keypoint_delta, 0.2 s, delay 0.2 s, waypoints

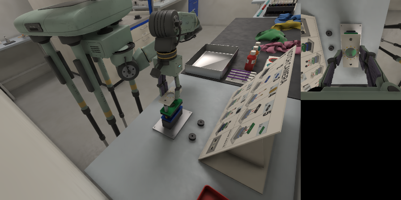R 20 363 464, 0 100 0, -80 0 60, 47. Base. Camera 532, -10 64 76, 99 16 0

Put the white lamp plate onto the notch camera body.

R501509500491501505505501495 B500500500
